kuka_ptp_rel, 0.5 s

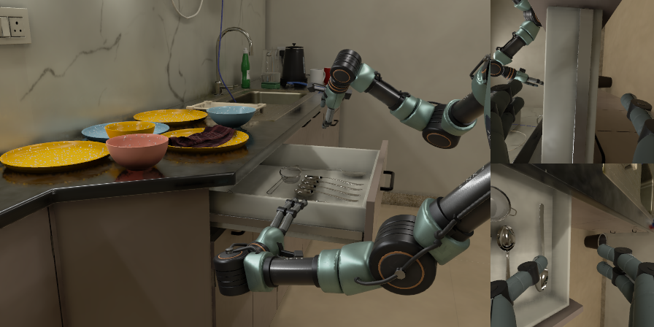R joints 22 51 110 10 -107 73, 515 -585 218, 31 -67 -67, 7 -69 72, 59, tips 0 -39 146, 12 38 147, -12 38 147. L joints 32 -10 44 -101 100 76, 490 -85 34, -30 -95 0, 0 0 -100, 119, tips 0 68 145, 12 -67 147, -12 -67 147. Torso joints 551. Camera 280 895 470, 31 -91 -27, -95 -32 -1

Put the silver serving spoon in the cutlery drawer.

R: GRIP(59.7)
L: PTP_REL {A1 -1.00, A2 1.44, A3 1.95, A4 1.05, A5 1.28, A6 0.76}
L: GRIP(118.4)
